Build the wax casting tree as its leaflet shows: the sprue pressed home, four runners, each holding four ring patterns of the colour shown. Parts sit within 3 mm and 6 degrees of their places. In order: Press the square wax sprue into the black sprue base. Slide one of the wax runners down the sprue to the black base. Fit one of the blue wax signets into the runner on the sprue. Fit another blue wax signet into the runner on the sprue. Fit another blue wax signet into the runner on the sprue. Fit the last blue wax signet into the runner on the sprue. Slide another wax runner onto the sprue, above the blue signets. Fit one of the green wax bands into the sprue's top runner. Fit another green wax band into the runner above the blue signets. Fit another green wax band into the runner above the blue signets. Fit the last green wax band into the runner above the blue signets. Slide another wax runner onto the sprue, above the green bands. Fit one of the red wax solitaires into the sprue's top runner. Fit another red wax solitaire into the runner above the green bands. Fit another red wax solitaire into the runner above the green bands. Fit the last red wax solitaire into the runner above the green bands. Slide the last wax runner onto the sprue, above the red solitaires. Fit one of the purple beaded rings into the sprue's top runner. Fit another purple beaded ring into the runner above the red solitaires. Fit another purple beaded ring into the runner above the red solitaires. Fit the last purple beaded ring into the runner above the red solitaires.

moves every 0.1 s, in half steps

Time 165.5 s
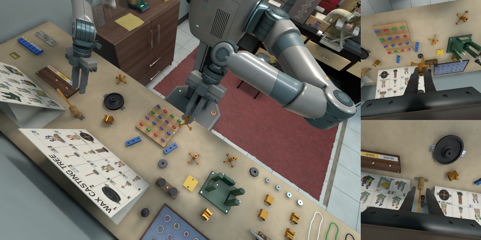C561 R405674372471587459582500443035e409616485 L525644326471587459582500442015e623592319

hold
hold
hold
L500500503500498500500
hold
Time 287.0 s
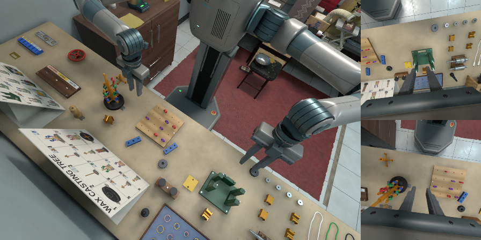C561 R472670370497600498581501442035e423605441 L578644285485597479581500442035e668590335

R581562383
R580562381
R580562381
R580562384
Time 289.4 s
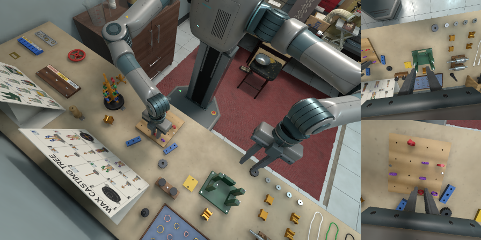C561 R496703333498600497581500442021e454624410 L578644285485597479581500442035e668590335

R502486504
R502458504
R496428507498504499500
R488406514498510499500
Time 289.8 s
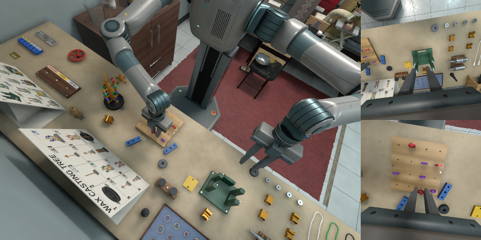C561 R495696334498600497581500441021e453621410 L578644285485597479581500442035e668590335

R467402532498528499500
R442408556500554497500
R416420578500578497500
R398426592500594497500
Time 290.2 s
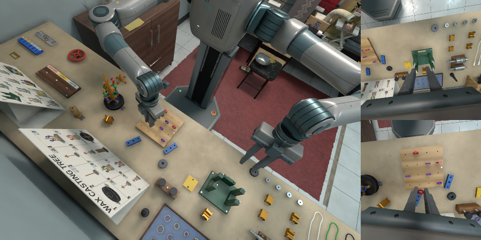C561 R486682342498600496560498420021e443613416 L578644285485597479581500442035e668590335

R390428598498602499500
R388428601498604499500
R388432601498606499500
R386434603498608499500
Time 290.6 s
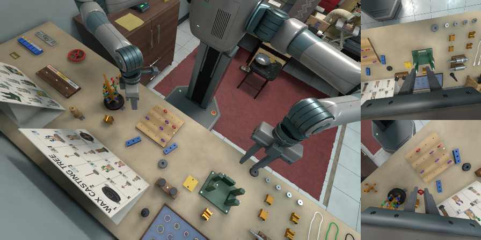C561 R468670357496600496507496400021e429608432 L578644285485597479581500442035e668590335

R382448602497610500500
R378468601497610500500
R385490592499594502500
R405512574500566500500
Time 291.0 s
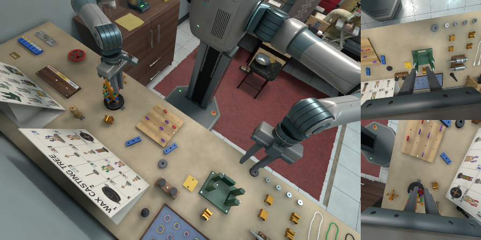C561 R450665372494600497452495413021e418605450 L578644285485597479581500442035e668590335

R436518551500538500500
R465516528
R486508514
hold
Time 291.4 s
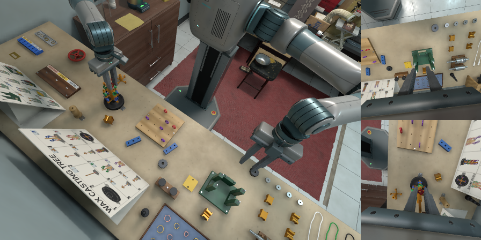C561 R443667376494600498442495419021e415607458 L578644285485597479581500442035e668590335

hold
hold
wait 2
R500506503503502500500
R500510503504502498500
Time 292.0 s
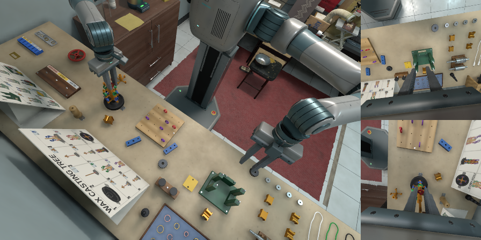C561 R443668377494600499442495419021e415607458 L578644285485597479581500442035e668590335

R500512503
R500510503
R500508503
R500506503
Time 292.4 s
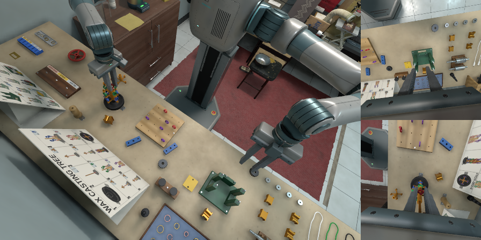C561 R443669377495600500441497419021e415607457 L578644285485597479581500442035e668590335

R500506503
R500506503
R500506503
R502508504
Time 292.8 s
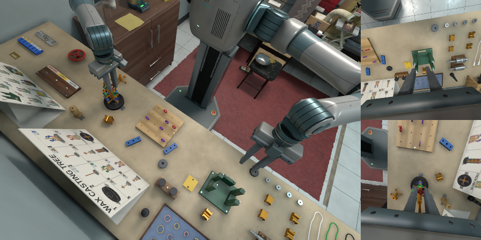C561 R443670376495600500441497419021e415608457 L578644285485597479581500442035e668590335

R502510504
R503510503
R502508501
hold
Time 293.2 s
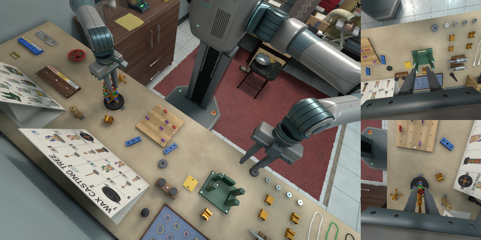C561 R443671376495600500441497419021e415609457 L578644285485597479581500442035e668590335

hold
hold
R500502503500500500514
hold
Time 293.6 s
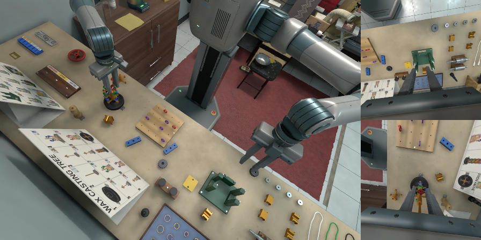C561 R443671376495600500441497419033e415609457 L578644285485597479581500442035e668590335

hold
hold
R503498503
R518486491
R537472479
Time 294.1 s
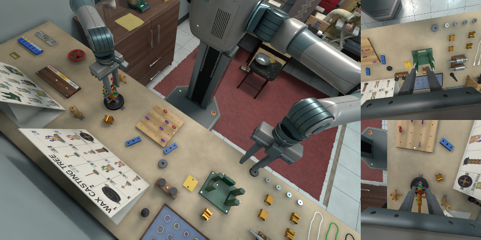C561 R444671376495600500441497419035e415608456 L578644285485597479581500442035e668590335

R561462462
R579462454501504498500 L500500503
R600482456501528498500
R615506466501556498500
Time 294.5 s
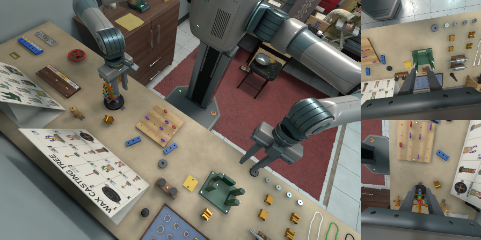C561 R457666368495600501436498424035e420606446 L578644285485597479581500442035e668590335

R625532483500584497500
R629550497500602497500
R627562505500612497500
R627564508500616497500
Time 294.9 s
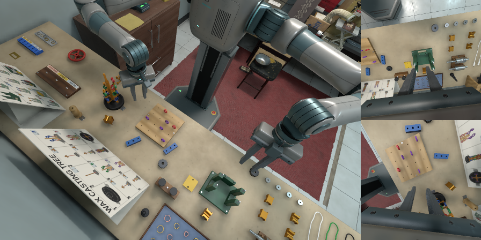C561 R477673367497600503405499468035e427611435 L578644285485597479581500442035e668590335

R630566508500620497500e553558440
R633566508498622499500
R626572510498616499500
R614576508498606499500
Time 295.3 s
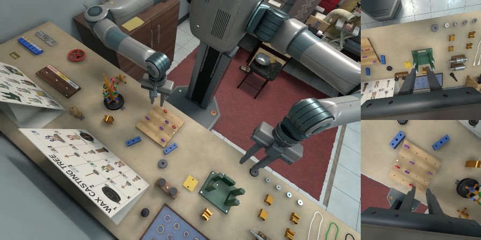C561 R497684367500600504405499532035e435620426 L578644285485597479581500442035e668590335

R583582507498578499500
R550588506498550499500
R523588504
R510580503498510499500
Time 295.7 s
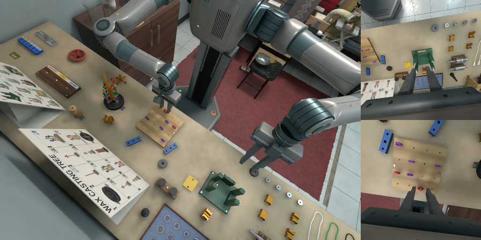C561 R506698368501600503418499557035e441630423 L578644285485597479581500442035e668590335

R505558504
R502534504
hold
hold
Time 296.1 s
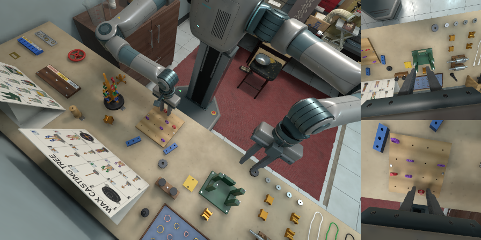C561 R506703368502600503419500558035e442635423 L578644285485597479581500442035e668590335

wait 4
R499500504
hold
hold
hold
R500500503500500500465
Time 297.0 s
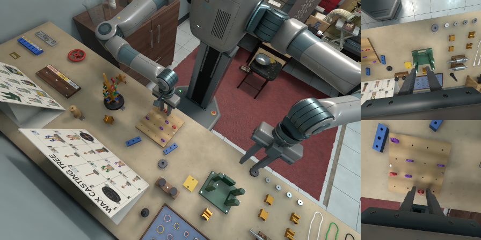C561 R506703368502600503419500558035e442635424 L578644285485597479581500442035e668590335

hold
hold
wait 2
R500480503
R500454503
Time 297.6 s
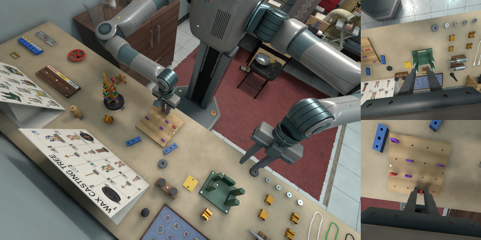C561 R506703368502600503419500558021e442635424 L578644285485597479581500442035e668590335

R495426503
R486410501
R457412498
R424422491
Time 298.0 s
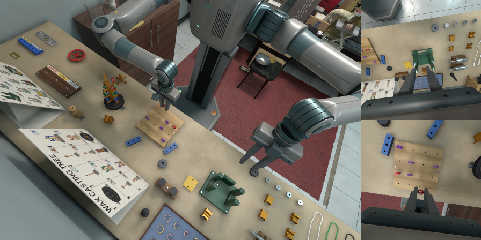C561 R504690367502600502419500558021e439627423 L578644285485597479581500442035e668590335

R392434485
R372438481
R362442480
R359442480
